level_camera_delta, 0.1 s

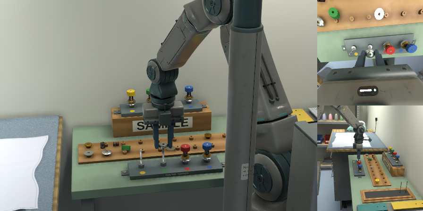R 3 705 1351, 0 100 0, 99 0 14, 28. Base. Camera 791, -1 40 92, 100 2 0

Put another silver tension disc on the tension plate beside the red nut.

R500509500500500500473 B500500500
